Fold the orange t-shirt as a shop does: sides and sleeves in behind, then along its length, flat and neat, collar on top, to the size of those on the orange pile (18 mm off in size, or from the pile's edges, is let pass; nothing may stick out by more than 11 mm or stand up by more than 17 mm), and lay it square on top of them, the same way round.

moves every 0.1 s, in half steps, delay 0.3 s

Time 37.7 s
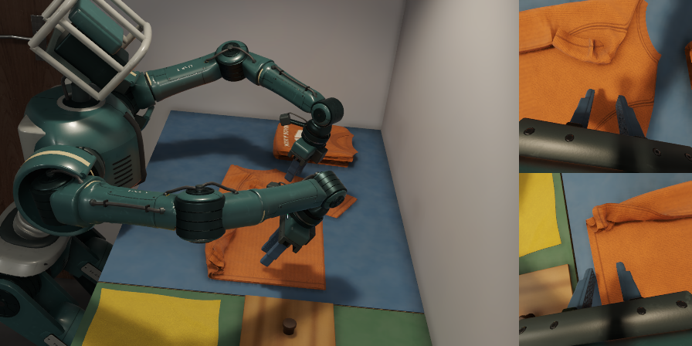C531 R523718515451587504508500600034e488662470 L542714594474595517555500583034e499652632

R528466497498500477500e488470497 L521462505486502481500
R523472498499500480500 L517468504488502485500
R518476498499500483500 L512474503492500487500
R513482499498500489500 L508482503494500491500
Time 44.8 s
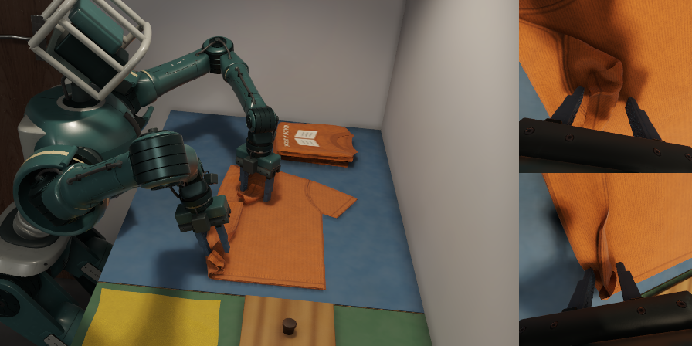C531 R496726527534594498594466493034e472632466 L518730592500600500580500440064e488659660

L505500496
L505500496500500500494
L505500496
R500500500500502500497 L505500496500500500495
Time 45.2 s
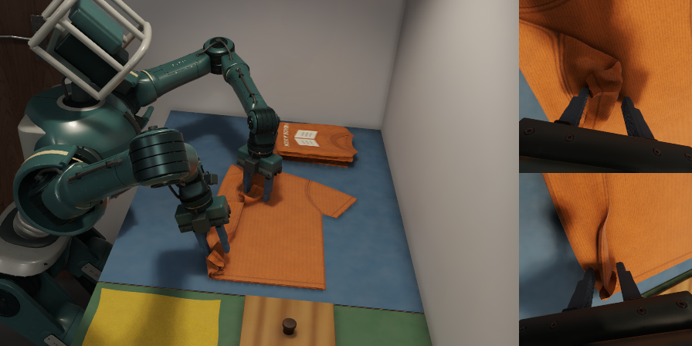C531 R496726527534594498594466493034e471632466 L519730592500600500580500440052e489659659

L505500496
R500500500500500500494 L505500496500500500494
L505500496
R500500500500500500496 L504500498500500500494
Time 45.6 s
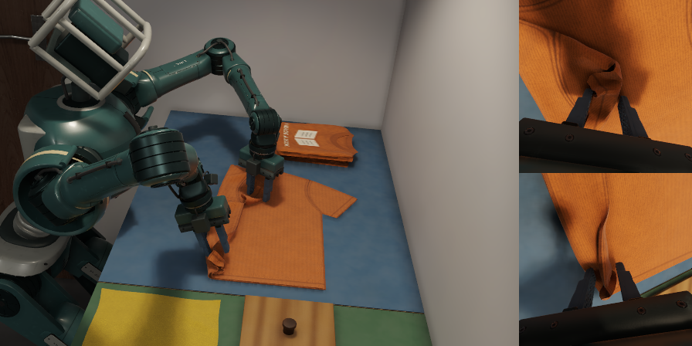C531 R496726527534594497594466492031e471632466 L520730591500600500580500440041e490659658

L504498498
R500500500500500500495 L505500496500500500495
L505500496
R500500500500500500496 L505500496500500500494
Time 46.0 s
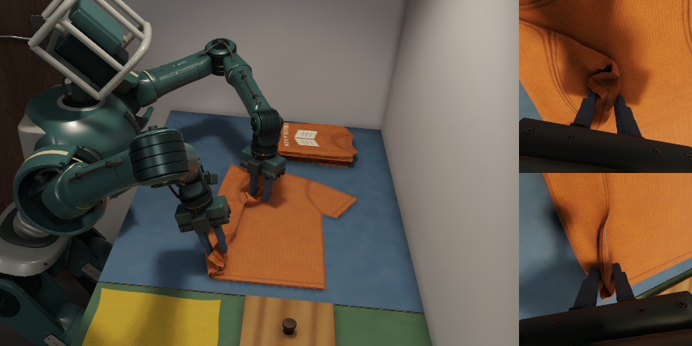C531 R496726527534594497594466493023e471632466 L521730590500600500580500440029e490660657

L505500496
R500500500500500500496 L505500496500500500494
L505500496
R500500500500500500497 L504500498500500500496
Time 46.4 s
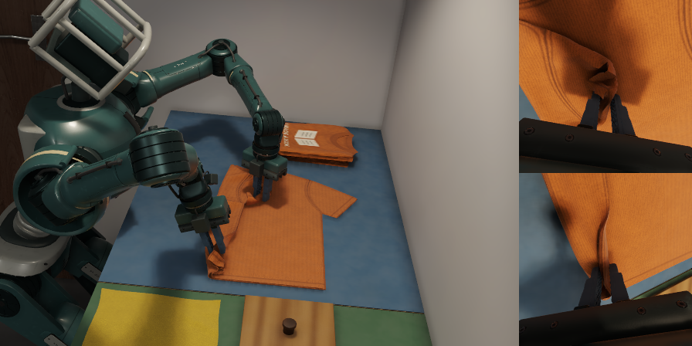C531 R496726527534594497594466493014e472632466 L522730589500600500580500440018e491660656

L504500498
L504500498
L504500498
hold
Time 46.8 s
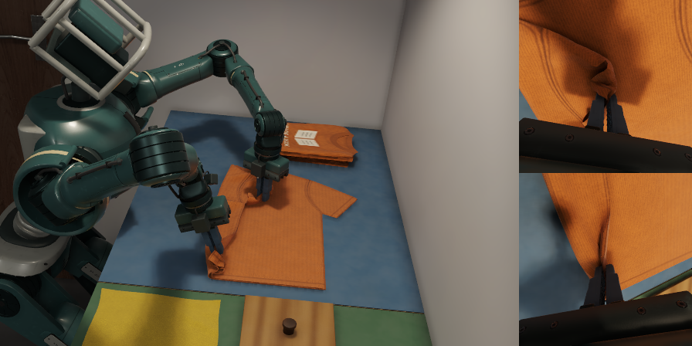C531 R496726527534594497594466493004e472632466 L523730589500600500580500440006e492660655

hold
R500500500500500500495 L500500500500500500495
hold
hold
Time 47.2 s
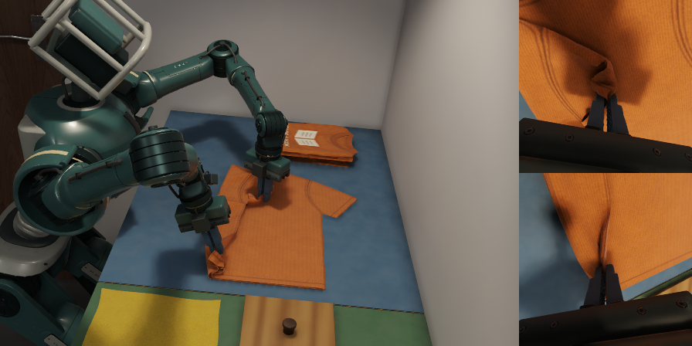C531 R496726527534594497594466493004e472632466 L524730588500600500580500440006e492660655

hold
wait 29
L500496500
R500498500501500503500 L499492502500498500509e497490501
R499494502 L496486502500496500500e494484501
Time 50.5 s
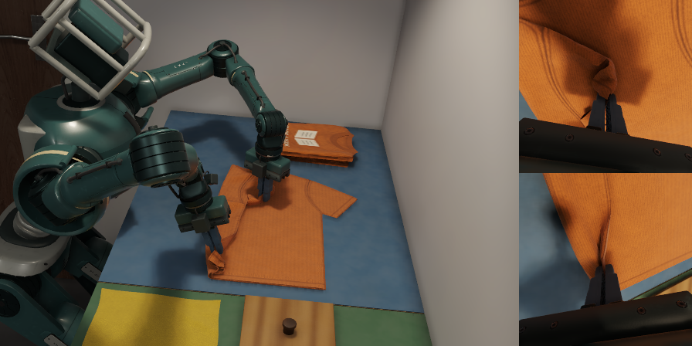C531 R496726527534594497594466493003e472632466 L524730588500600500580500440004e492660655

R499492502501500506500 L495480504500494500507e492484504
R500492500501500510500 L492472504500492500500e491490511
R501490498501500510500 L489464505500490500490e489490512
R500488500499500512500 L486462507500488500500e486484514
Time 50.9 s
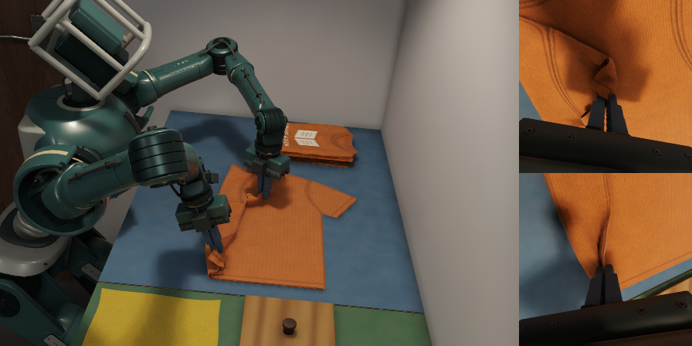C531 R496725527533594498594467492003e471632466 L523728589500600500581500442005e491658655

R497484501501500513500 L483458508500488500500e484478513
R499482502500500514500 L480456508500486500500
R497482501502500516500 L476456508500484500500
R497482501502500516500 L470456509499482502500
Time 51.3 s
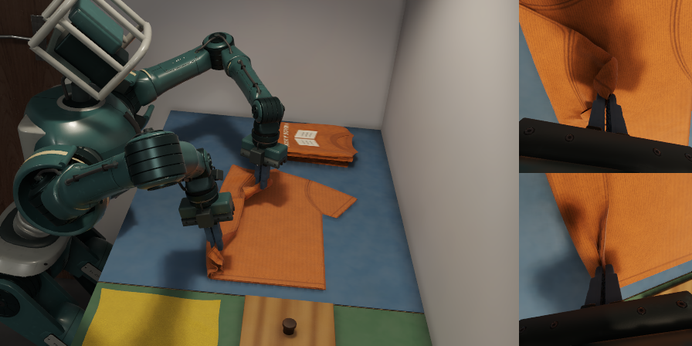C531 R496723527525597498597475492003e470632464 L521720590500600500586500448004e489655657

R497482501502500516500 L464454510499480502500
R494482501502500516500 L460456509500480500500
R494480501502500516500 L457462510500480500500
R493480500500500514500 L458470508502480501500e476478515
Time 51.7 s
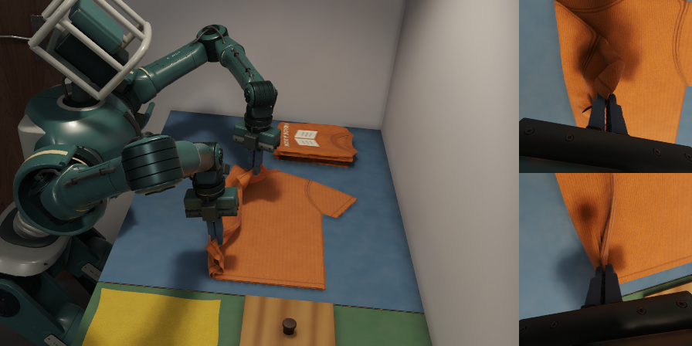C531 R496719527514599499599486492003e469633462 L515711592500600500591500459004e485651660

R492482502500500514500 L458476508502480501500
R489484502 L459482507500480500500
R484486502499500504500 L459484507499482502500
R482488502 L461488505499484502500
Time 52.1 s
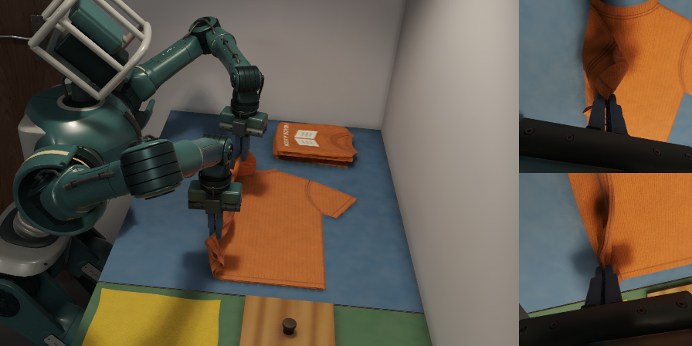C531 R494715527503600500600497492003e469634461 L507703594501600500596499473004e480647664

R480492501502500501500e488488499 L466490504500486500500
R480494501e489490498 L472494503500488500500
R484494502 L477496502502490501500
R489496502 L484498502
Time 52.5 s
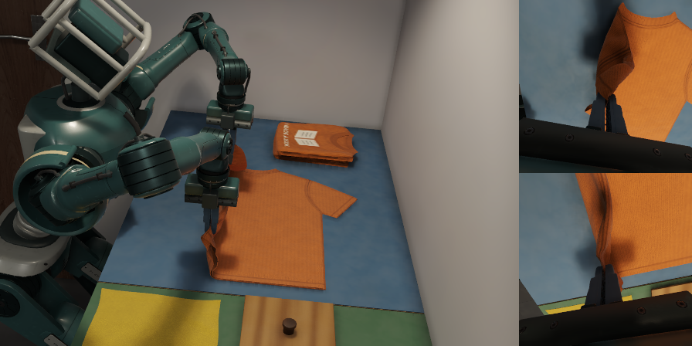C531 R491712528500600500600500492003e468633460 L498700595501600500599499485004e476645667

R493498500 L490500501499496502500
hold
L500500500500498500500
L500500500
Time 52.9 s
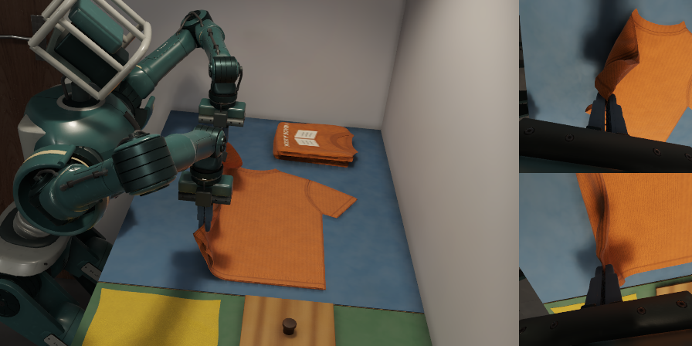C531 R488711528500600500600500492003e466632460 L494699595500600500600500491004e474644668

hold
hold
hold
hold
hold
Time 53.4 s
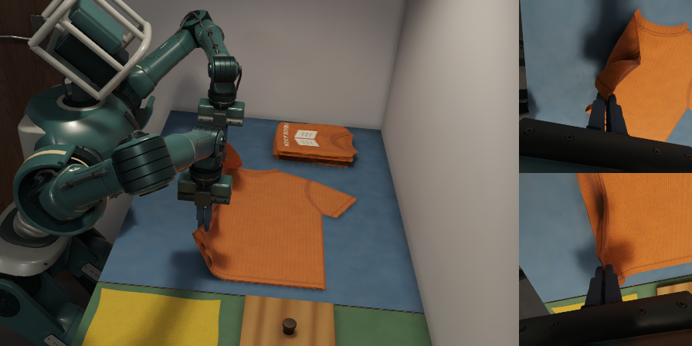C531 R488711528500600500600500492003e466632459 L493699595500600500600500492004e474644668

hold
R497502501500500500510 L497500501
R494502501499500502504 L490502501501498503509
R490504501501500503500 L483504501500496507500
R487506501499500504488 L476506500501494510490
R483510501501500506500 L470510502499492512500
R479512503500500507500 L463514502500492514500
R477514502502500508500 L460518502501490517500e497504505
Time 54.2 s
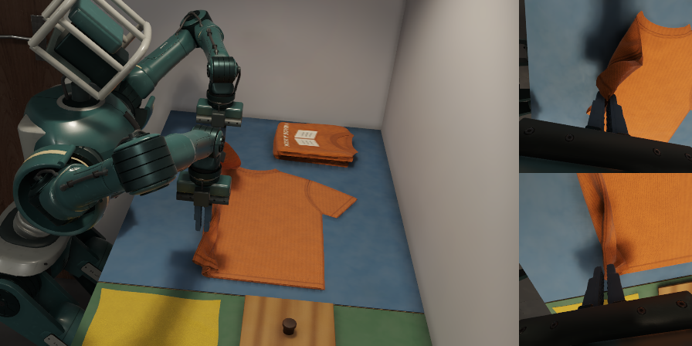C531 R487711528499600500600501492003e466632460 L492700596498600500600502494005e474645668

R477516502501500510500 L460520502499490519500
R478518500501500510500 L460524502499488519500
R480520501499500512500 L462528503498488521500
R482520502501500513500 L466532501498488521500
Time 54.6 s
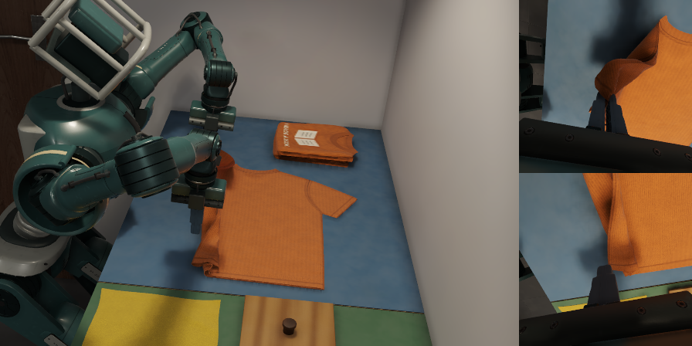C531 R482714528494600501600506492000e467633460 L484703596488599500599512500004e474646669

R484520502501500513500 L468534500498488521500
R486520500501500513500 L471534500498488518500
R487518501501500510500 L476534500497490515500
R490516501500500507500 L483530501498492513500
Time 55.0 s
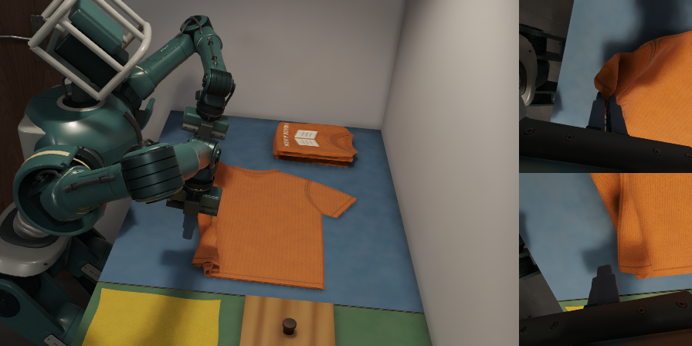C531 R478718529486599501599514492000e470636460 L476708596474597497596526508004e474649671

R494514501501500506500 L487526501499494512500e502506501
R497510501501500506500 L492518502500494507500e500504500
R497506501 L493510500
L497504501
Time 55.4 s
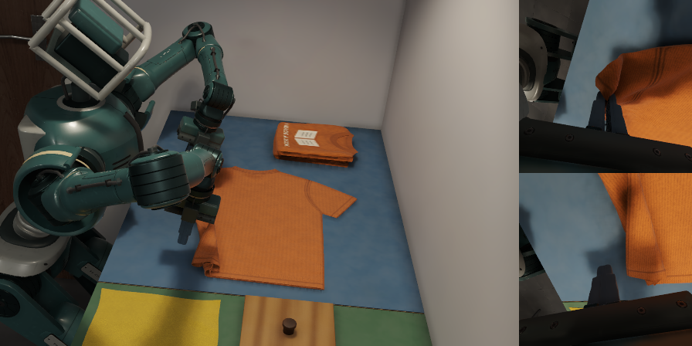C531 R475722529479598501597521492000e472639460 L471715596463593494592537514004e474654673

L500502500
hold
hold
R504500498500500500510
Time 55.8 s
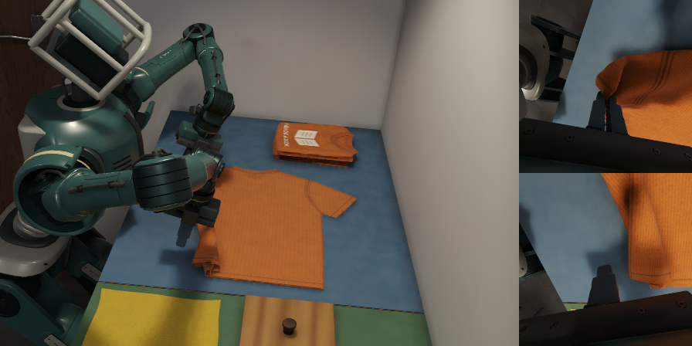C531 R475723529476597502597524492000e473640460 L469718596460592493590540517004e474655673

R507500493500500500514
R512500489501500503500
R514500486501500503515e496502492
R516502484
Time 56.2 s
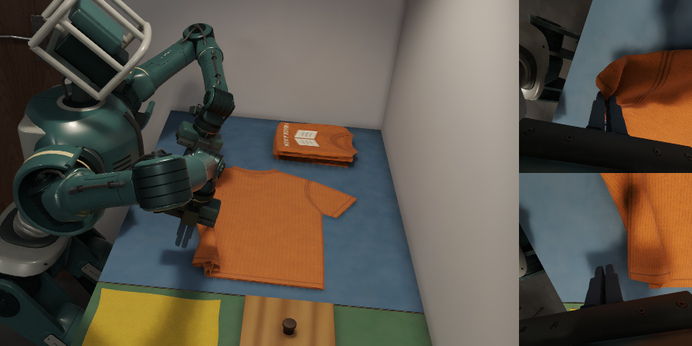C531 R475723528476597502597524492008e473640460 L470718596460592493590540517004e474655673

R514504486501500503509
R511508488
R504514491
R502518494
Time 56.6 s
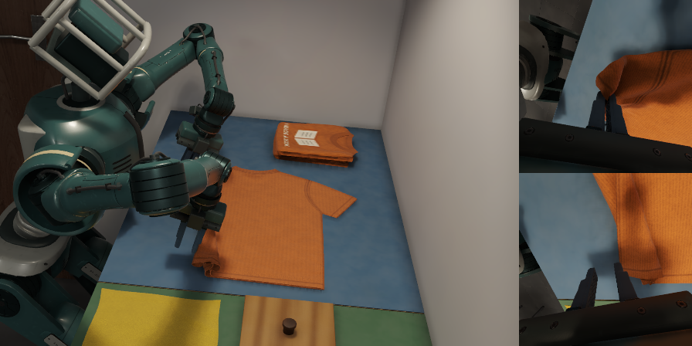C531 R478723526475597502596525492031e472641458 L470718596461592493590540517004e474655673

R501522496
R502518497
R501512498500500500503
R500506500
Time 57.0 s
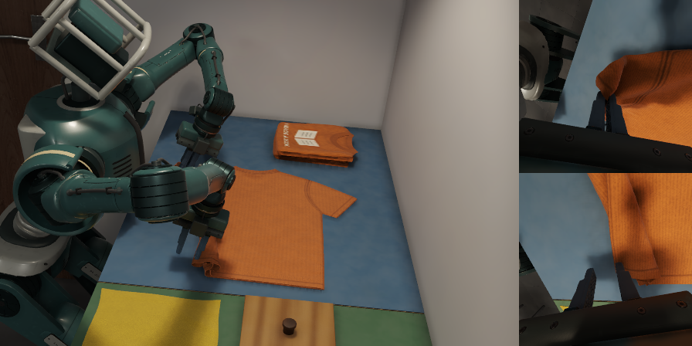C531 R479727524474596502596526492032e473643457 L470718596461592493590540517004e474655673

hold
hold
hold
hold
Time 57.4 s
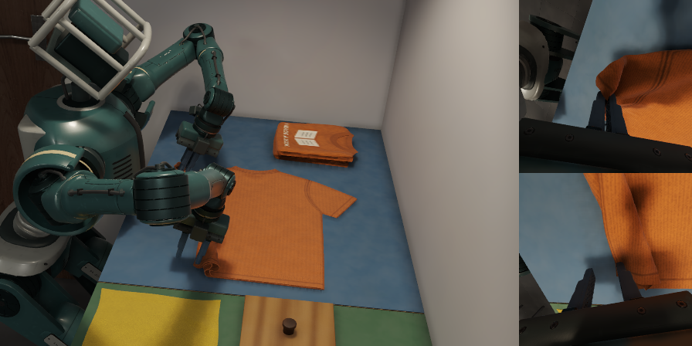C531 R480729523474596502596526492034e474644457 L470718596461592493590540517004e474655673

hold
R500502500
R500504500
R500506500
R500506500
R498506499
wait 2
